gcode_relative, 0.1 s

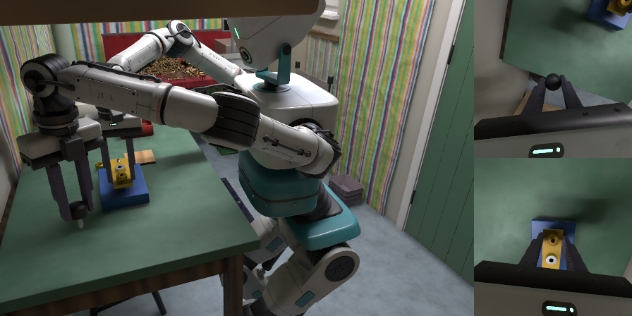R 484 30 79, 0 0 -100, 100 1 0, 44. L 559 261 145, 1 -1 -100, -83 -55 0, 35. Base. Camera 429 913 561, -25 -85 -46, -96 27 1

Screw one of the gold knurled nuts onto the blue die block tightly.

T1 G91 G1 X-0.4 Y0.1 Z1.4
T2 G91 G1 X0.0 Y0.0 Z0.0 A0.0 B0.0 C0.0 S23.7
